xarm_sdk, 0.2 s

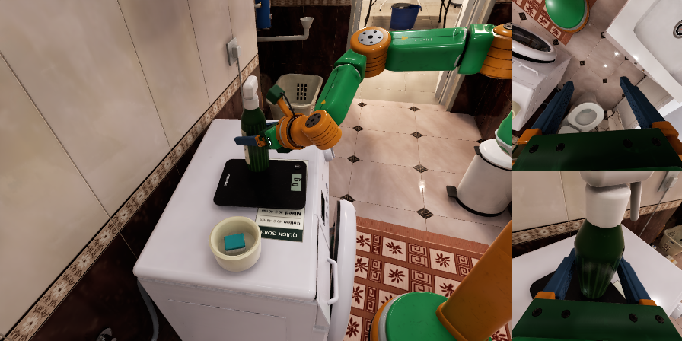R 448 -448 128, 24 -86 -44, -96 -28 1, 59. L 347 251 299, 0 0 -100, 0 100 0, 80. Camera 652 84 513, -27 -70 -66, -90 43 -9
right.set_servo_cartesian([447.7, -447.8, 128.3, 179.2, -63.7, -73.2])
right.set_gripper_position(625)
left.set_servo_cartesian([346.5, 251.5, 298.8, 179.9, -0.1, -180.0])
left.set_gripper_position(850)

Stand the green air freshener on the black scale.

right.set_servo_cartesian([469.2, -424.2, 120.8, 180.0, -63.4, -70.0])
right.set_gripper_position(519)
left.set_servo_cartesian([346.4, 252.0, 298.6, 180.0, 0.0, -179.9])
